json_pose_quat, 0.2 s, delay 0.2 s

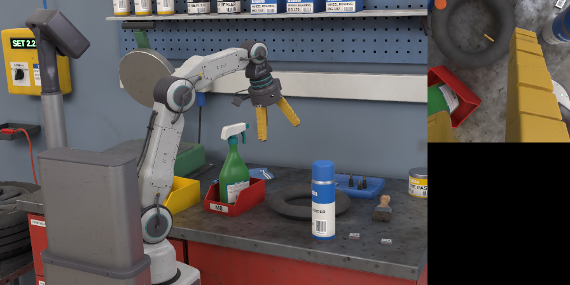R 429 -210 1194, 25 -14 -96, -63 -77 -5, 97. Camera -1217 -929 1630, 84 47 -25, 48 -88 -5
{"arm": {"position": [0.429, -0.210, 1.194], "rotation": [0.025, 0.930, -0.337, 0.142], "gripper": 0.097}}

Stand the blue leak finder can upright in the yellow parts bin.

{"arm": {"position": [0.379, -0.305, 1.182], "rotation": [0.026, 0.818, -0.554, 0.154], "gripper": 0.101}}
